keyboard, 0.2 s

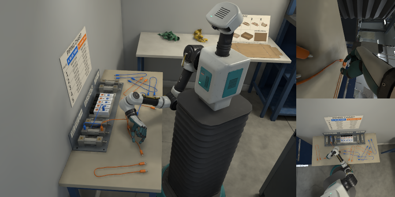R -44 961 848, -20 64 -74, 96 0 -26, 11, tips 15 29 124, 15 66 125, 6 43 73, -10 40 65, -21 39 59. Base. Camera 1864, 1 61 79, 100 -2 0

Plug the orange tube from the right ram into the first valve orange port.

> a18 r17 s29 k1 q1 x3 thumb 0 3 0 index 0 -3 0 middle 1 0 0 ring 0 0 1
